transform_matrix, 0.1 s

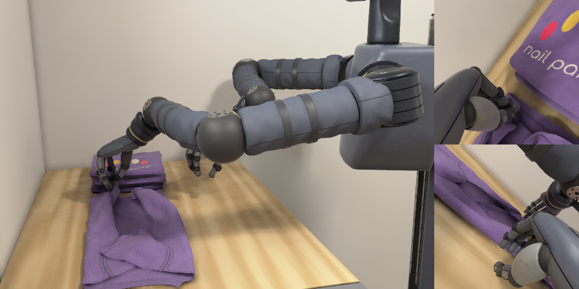R 458 57 882, 24 9 -97, 85 46 25, 21, tips 15 29 124, 21 65 125, 4 65 125, -13 65 122, -28 68 109. L 686 64 848, 12 4 -99, -99 9 -11, 0, tips 13 -44 124, 21 -47 125, 2 -50 127, -13 -47 122, -28 -49 110. Base. Camera 263 1206 1226, 14 -96 -23, -99 -14 -2
right matrix: -0.465 0.852 0.239 0.458 0.884 0.459 0.087 0.057 -0.036 0.252 -0.967 0.882; gripper: 0.021; thumb: 0.015 0.029 0.124; index: 0.021 0.065 0.125; middle: 0.004 0.065 0.125; ring: -0.013 0.065 0.122; little: -0.028 0.068 0.109
left matrix: -0.086 -0.989 0.118 0.686 -0.995 0.091 0.043 0.064 -0.053 -0.113 -0.992 0.848; gripper: 0.000; thumb: 0.013 -0.044 0.124; index: 0.021 -0.047 0.125; middle: 0.002 -0.050 0.127; ring: -0.013 -0.047 0.122; little: -0.028 -0.049 0.110
base: 0.000 0.000 0.000

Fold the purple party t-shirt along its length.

right matrix: -0.465 0.852 0.239 0.458 0.885 0.458 0.086 0.057 -0.036 0.252 -0.967 0.882; thumb: 0.015 0.029 0.125; index: 0.021 0.065 0.126; middle: 0.004 0.066 0.125; ring: -0.012 0.065 0.122
left matrix: -0.103 -0.988 0.118 0.682 -0.993 0.108 0.041 0.062 -0.053 -0.113 -0.992 0.844; thumb: 0.019 -0.076 0.107; index: 0.019 -0.030 0.116; middle: 0.005 -0.038 0.120
